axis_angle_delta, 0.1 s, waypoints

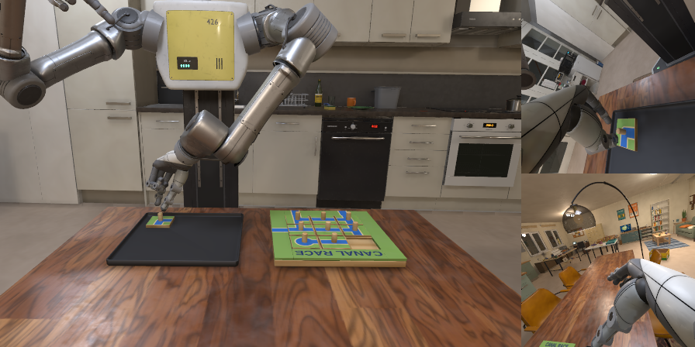R 594 -152 492, 22 75 -62, 98 -18 12, 104, tips 9 -10 133, 25 112 135, 7 113 135, -11 113 131. L 504 -67 59, 17 -34 -93, 80 59 -6, 11, tips 15 -31 134, 17 -70 136, 7 -47 80, -11 -44 71. Camera 1333 139 351, -97 5 -25, 5 100 1

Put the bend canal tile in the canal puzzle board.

right position: 0.0 0.1 0.0; rotation: -0.63 -0.68 0.38 0.1
left position: -0.1 -0.5 -0.2; rotation: -0.36 -0.26 -0.90 0.2; gripper: 1.0; thumb: 0.0 0.0 0.0; index: 0.0 0.0 0.0; middle: 0.1 0.1 -0.1; ring: 0.0 0.0 -0.1
